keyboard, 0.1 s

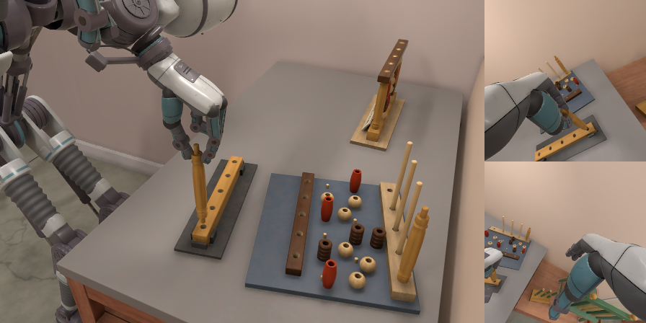R -195 116 421, 0 100 0, 89 0 -46, 119, tips 21 -14 152, 30 130 154, 6 130 155. L -79 409 619, 0 100 -1, -97 0 26, 5, tips 21 -40 153, 24 -74 155, 8 -56 78. Base. Camera 627, 0 57 82, 100 0 0

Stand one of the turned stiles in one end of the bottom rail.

L> d1 f2 x5
